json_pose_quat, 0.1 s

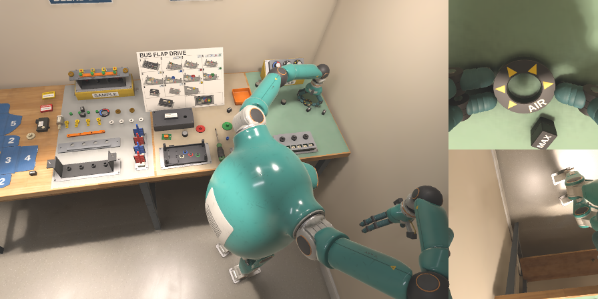R 290 -301 245, 0 0 -100, -93 36 0, 126, tips 0 -75 146, 12 74 147, -12 74 147. L 572 443 2, -1 0 -100, 60 -80 0, 48, tips 0 35 131, 12 -31 131, -12 -30 131. Base. Camera -441 -333 1217, 30 46 -83, 89 -44 8
{"right": {"position": [0.290, -0.301, 0.245], "rotation": [0.002, 0.565, -0.825, 0.001], "gripper": 0.126, "thumb": [0.000, -0.075, 0.146], "index": [0.012, 0.074, 0.147], "middle": [-0.012, 0.074, 0.147]}, "left": {"position": [0.572, 0.443, 0.002], "rotation": [0.001, -0.949, -0.317, 0.002], "gripper": 0.048, "thumb": [0.000, 0.035, 0.131], "index": [0.012, -0.031, 0.131], "middle": [-0.012, -0.030, 0.131]}, "base": [0.000, 0.000, 0.000]}

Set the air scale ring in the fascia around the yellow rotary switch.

{"right": {"rotation": [0.002, 0.565, -0.825, 0.000]}, "left": {"position": [0.572, 0.442, 0.002], "gripper": 0.044, "thumb": [0.000, 0.032, 0.133], "index": [0.012, -0.028, 0.130], "middle": [-0.012, -0.030, 0.130]}}
